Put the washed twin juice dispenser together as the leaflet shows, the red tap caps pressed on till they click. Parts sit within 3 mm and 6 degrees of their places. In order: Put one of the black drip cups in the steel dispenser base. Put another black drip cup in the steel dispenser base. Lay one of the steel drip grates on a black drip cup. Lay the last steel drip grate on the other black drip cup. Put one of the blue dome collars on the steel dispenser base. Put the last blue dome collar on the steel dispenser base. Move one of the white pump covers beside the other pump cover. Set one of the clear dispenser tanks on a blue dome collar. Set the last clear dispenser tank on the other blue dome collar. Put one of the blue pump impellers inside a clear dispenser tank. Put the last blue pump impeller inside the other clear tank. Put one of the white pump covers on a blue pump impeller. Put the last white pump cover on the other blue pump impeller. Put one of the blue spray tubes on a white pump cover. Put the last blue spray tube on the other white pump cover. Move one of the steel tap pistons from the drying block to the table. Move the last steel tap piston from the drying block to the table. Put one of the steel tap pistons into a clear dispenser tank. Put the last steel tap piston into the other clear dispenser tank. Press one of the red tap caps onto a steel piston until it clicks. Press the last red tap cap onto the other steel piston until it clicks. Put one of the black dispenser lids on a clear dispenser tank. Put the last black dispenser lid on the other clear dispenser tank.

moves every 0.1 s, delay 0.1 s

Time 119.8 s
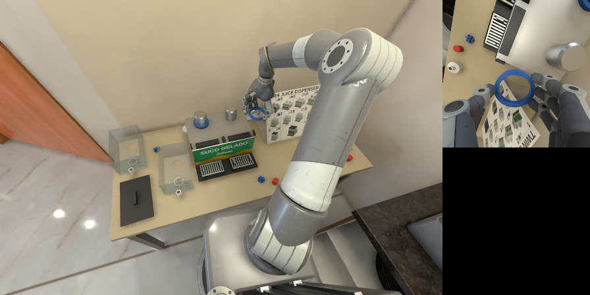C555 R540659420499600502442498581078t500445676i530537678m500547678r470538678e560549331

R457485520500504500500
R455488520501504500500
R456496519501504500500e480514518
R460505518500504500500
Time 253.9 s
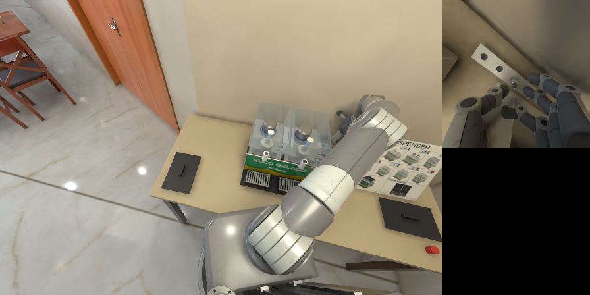C555 R667708406506600507592492539028t500473676i530531678m500525678r470484652e606599331

R500514500
R500510500
R500505500
hold
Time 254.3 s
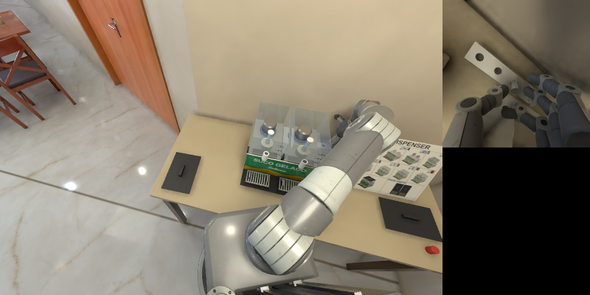C555 R667714406506600507592492539028t500473676i530531678m500525678r470484652e606602332

hold
Rt500508500m500492500
Rm500488497
Rm500487496
Rm500487495
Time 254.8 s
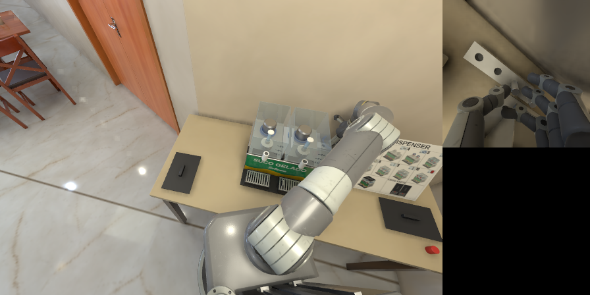C555 R667714406506600507592492539014t500479676i530531678m500516677r470484652e606602332

Rt500504500m500487495
Rt500506499m500487494
Rt500509498m500487494
Rt500512496
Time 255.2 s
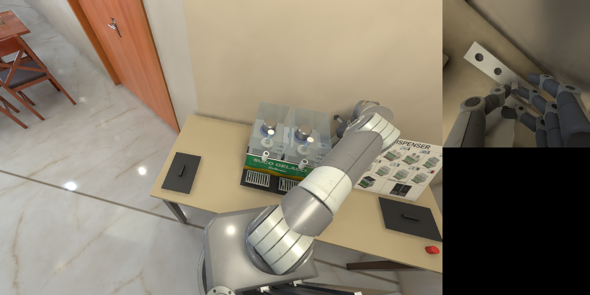C555 R667714406506600507592492539011t500478677i530531678m500512676r470484652e606602332

Rt500514495
Rt500516493
hold
hold
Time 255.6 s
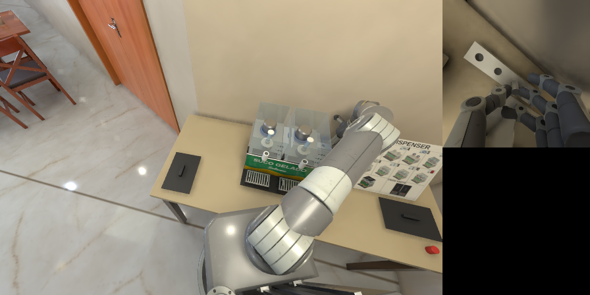C555 R667714406506600507592492539010t500481676i530531678m500514676r470484652e606602332

R500494500
R499489500
R500485500
R500483500
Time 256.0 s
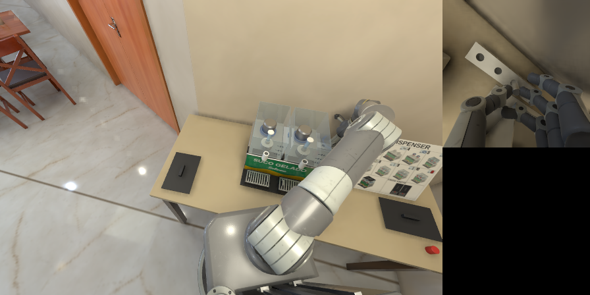C555 R667711406506600507592492539010t500481676i530531678m500515676r470484652e606599332

R500479500
R499477499
R500475500e500486495
R500476500
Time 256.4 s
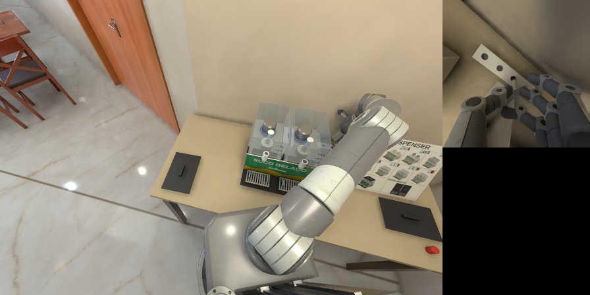C555 R667702406506600507592491539010t500482676i530531678m500515676r470484652e605593330

R501476499
R499476500
R499475500
R500476500
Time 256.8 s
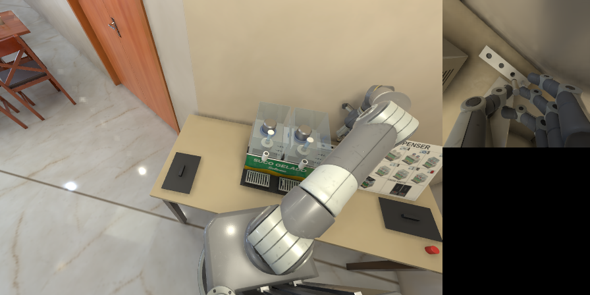C555 R667691406506600508592492539010t500482676i530531678m500515676r470484652e604587329

R500476500
R500475500
R500475500
R500476500
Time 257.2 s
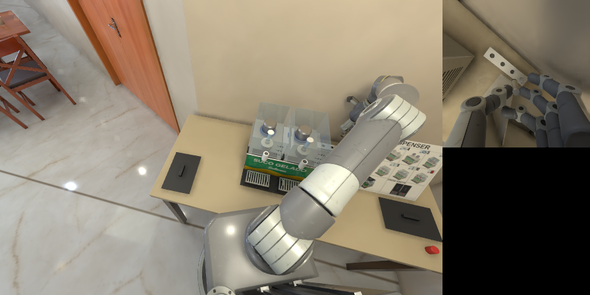C555 R667680406506600507592492539010t500482676i530531678m500515676r470484652e602582328

R500476500
R500476500
R500476500
R500476500
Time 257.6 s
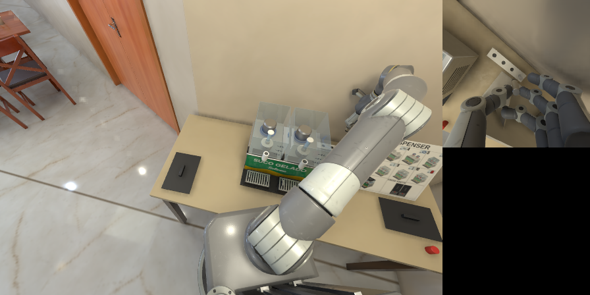C555 R667669406506600508592491539010t500482676i530531678m500515676r470484652e601578327

R500476500
R499475500
R499474499
R499472498
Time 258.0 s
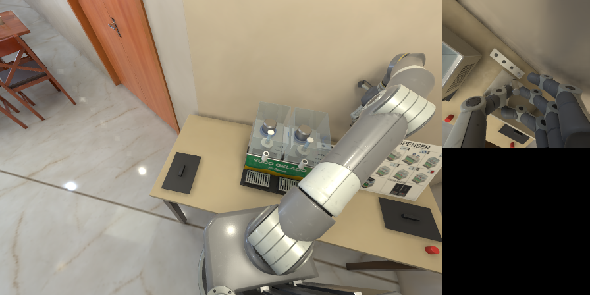C555 R667658406506600508592492539010t500482676i530531678m500515676r470484652e599574326

R498466492
R496463484e496477484
R493469470
R491480457
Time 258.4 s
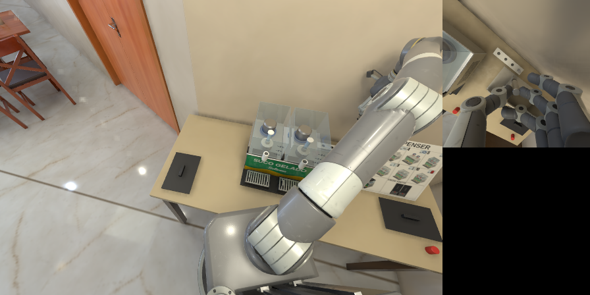C555 R666643400506600508592491539010t500482676i530531678m500515676r470484652e596563319

R489494451
R488506450
R489516451
R489522452
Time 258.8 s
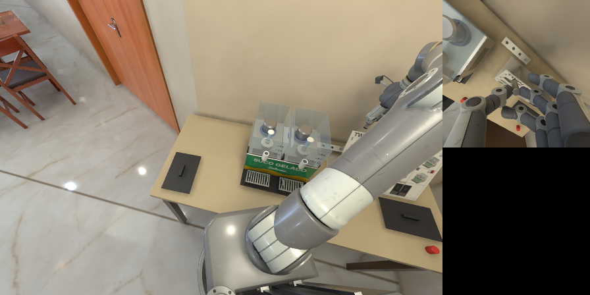C555 R661643379507599508592491539010t500482676i530531678m500515676r470484652e590546303

R489526454
R490528456
R490531459
R491534460e501495483
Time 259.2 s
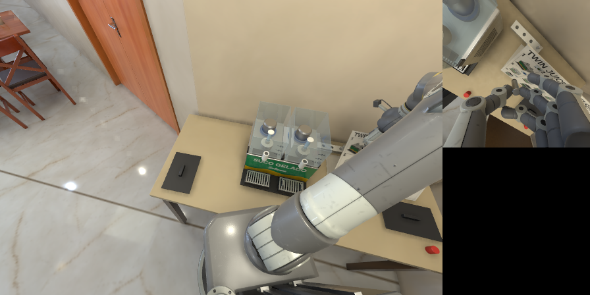C555 R656655359506599508592491539010t500482676i530531678m500515676r470484652e587540293

R492537462e505499485
R492538464
R492540467
R492542470
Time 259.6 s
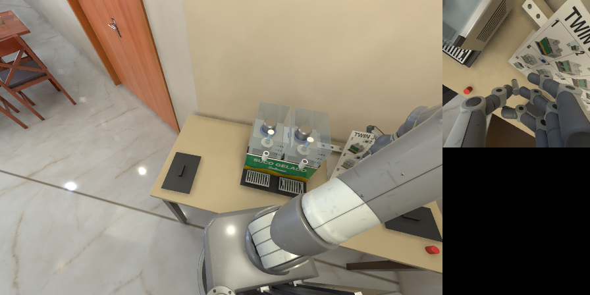C555 R653672342506600508592492539010t500482676i530531678m500515676r470484652e590541288

R494544473
R495546476
R495548481
R497546486
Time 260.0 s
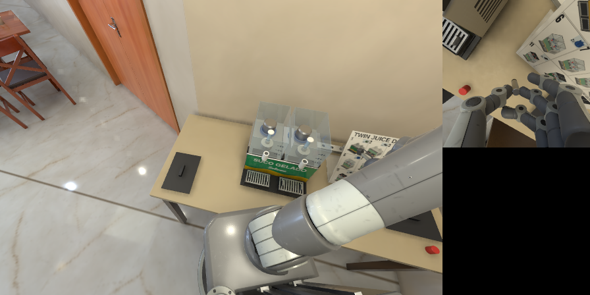C555 R650692330506600507592492539010t500482676i530531678m500515676r470484652e598548288

R498537492
R499525497
R499511499
R499502500
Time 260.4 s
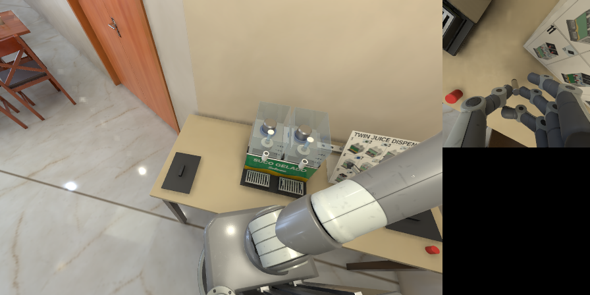C555 R649707327505600507592492539010t500482676i530531678m500515676r470484652e604554291

R500499500
hold
hold
hold
R499507500500500499500
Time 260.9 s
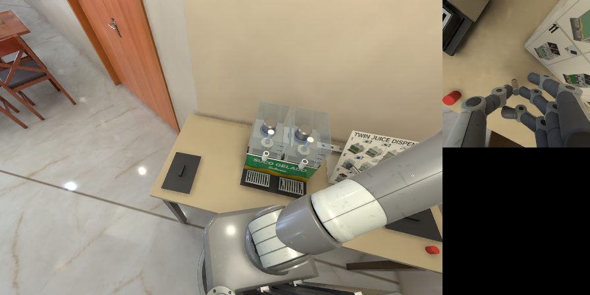C555 R649707327506600507592492539010t500482676i530531678m500515676r470484652e604554291

R498515500501500499500
R498516499
R499512499500500499500
R500508500
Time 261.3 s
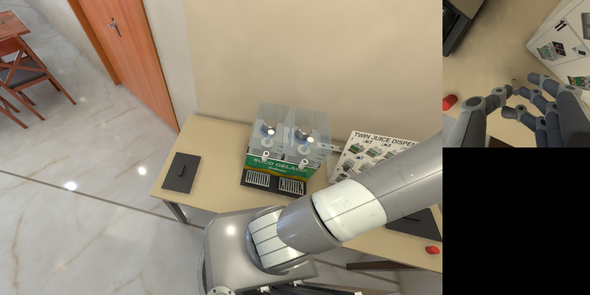C555 R649713327507599508592491539010t500482676i530531678m500515676r470484652e606558293

R499507500
hold
hold
hold
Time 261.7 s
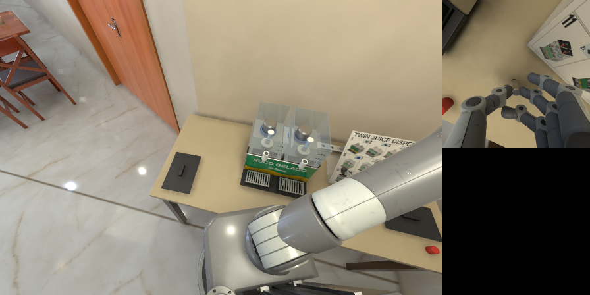C555 R649715327507599508592490539010t500482676i530531678m500515676r470484652e607559294

Rt500490500m500507500
R500500500t500488499m500506499
Rt500490498m500506499
Rt500492500m500508500
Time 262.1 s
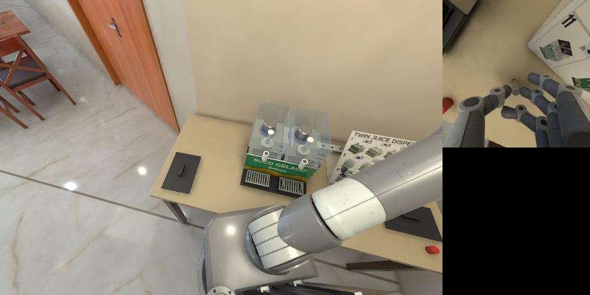C555 R649715327508599508592490539022t500474675i530531678m500520676r470484652e607559294

Rt500499501m500505502
Rt500502501
Rt500503501m500500502
hold
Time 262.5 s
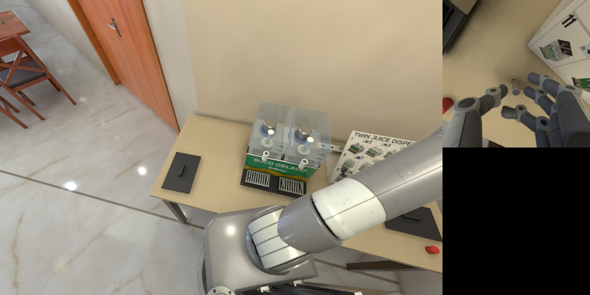C555 R649715327508599508592490539029t500473676i530531678m500525678r470484652e607559294

hold
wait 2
R500492500
R501483500e494489491
R500476502500501500500
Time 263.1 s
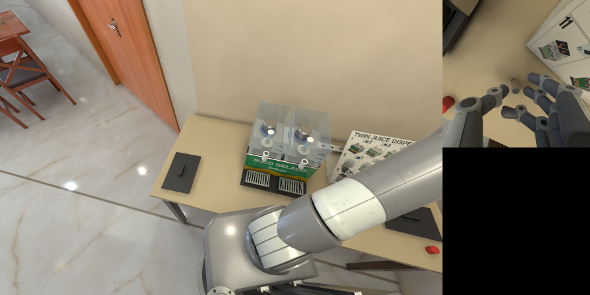C555 R649712327508599508592490539028t500473676i530531678m500525678r470484652e606556292

R499471504500502500500
R497466510500504500500
R495461516500506500500
R495458520500508501500
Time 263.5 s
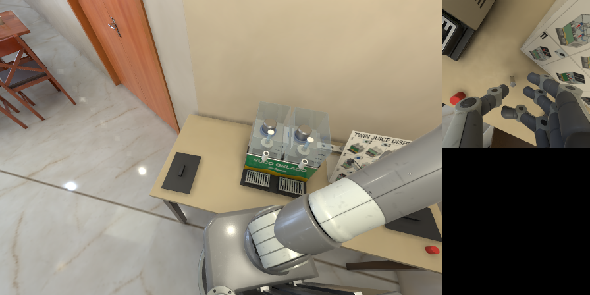C555 R648697331509599508594489533028t500473676i530531678m500525678r470484652e597547291

R495458523500509501500
R494460525500510501500
R493461527499510501500
R493462528499511501500
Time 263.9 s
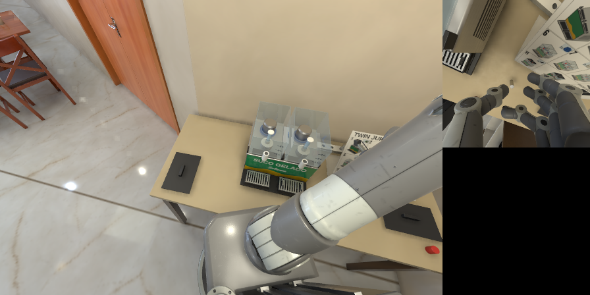C555 R645678342509599506598490519028t500473676i530531678m500525678r470484652e585539294

R493463529500512501500e482491505
R493466529500512500500e485493505
R494470528500511500500
R494480524500509501500
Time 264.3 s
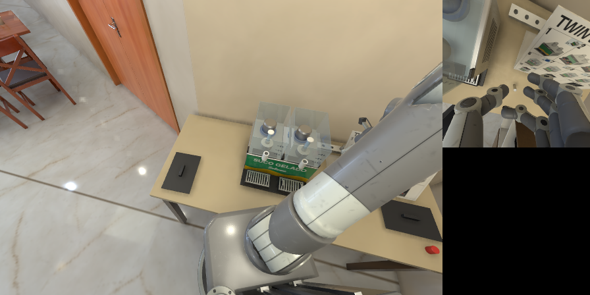C555 R642663355509599505600491500028t500473676i530531678m500525678r470484652e577536297

R496492517500506501500
R499498508500503500500
hold
hold
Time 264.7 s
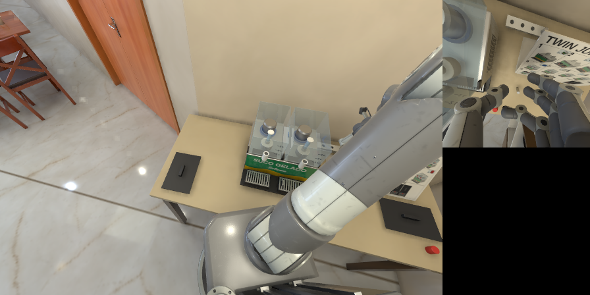C555 R641660360509600504599491494028t500473676i530531678m500525678r470484652e576536299

hold
B500500499
B504500491
B510500475
B517499458
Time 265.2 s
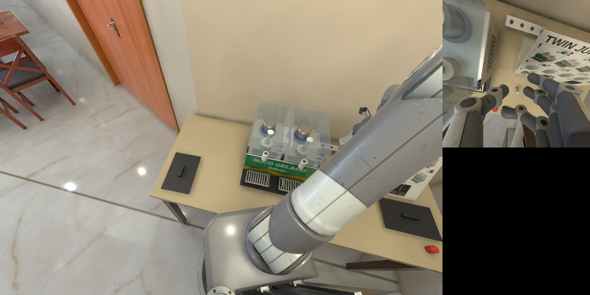C555 R641660360509599504599491494028t500473676i530531678m500525678r470484652e577536300

R501501501 B522499446
B525499440
R500500500 B525499437
R500500499 B524499439
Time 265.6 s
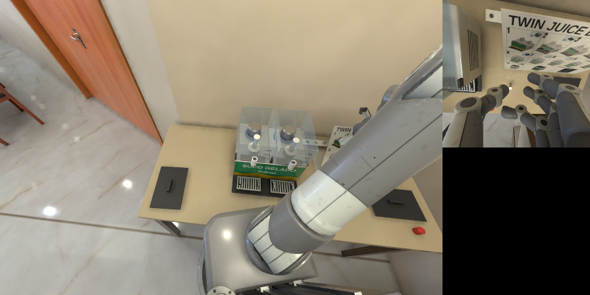C555 R641661359509600504599491494028t500473676i530531678m500525678r470484652e578536300

B521499446
B517499459
B510500475
R499499501
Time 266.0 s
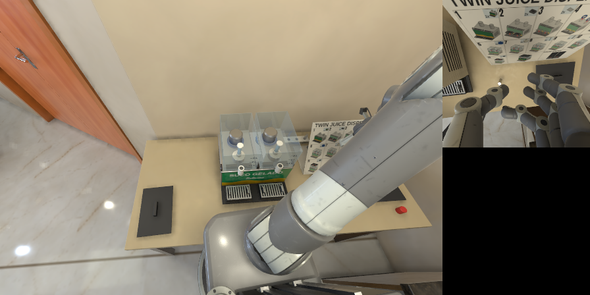C555 R641661359509600504599491494028t500473676i530531678m500525678r470484652e577536299

hold
R499500500
hold
hold
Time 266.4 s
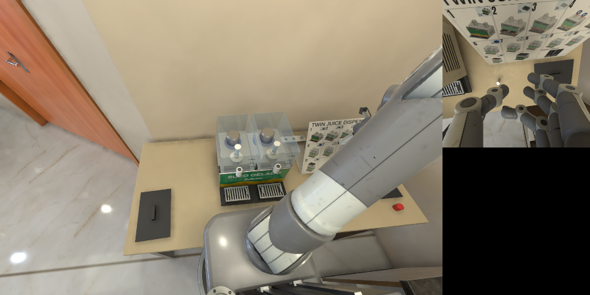C555 R641661360509600504599491494028t500473676i530531678m500525678r470484652e576536299

hold
R499491503500497500500
R498482507500492500500
R496479514500485500500
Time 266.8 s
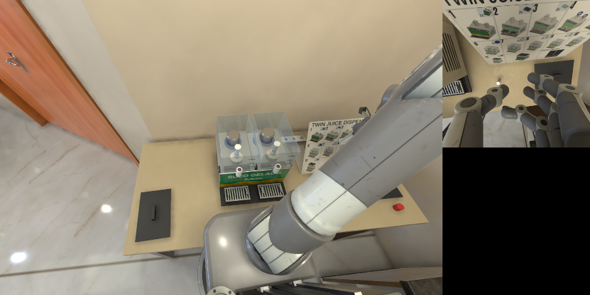C555 R640658361509599504600491498028t500473676i530531678m500525678r470484652e575535298

R495480520499479500500
R495483525499475501500
R494487526499473501500
R494490526500472500500
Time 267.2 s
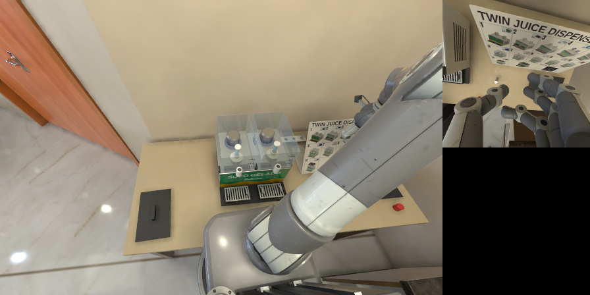C555 R638650370507600506595492532028t500473676i530531678m500525678r470484652e576536300

R494492526500472500500
R494494526499473500500
R494495526499473500500
R493496527500472500500
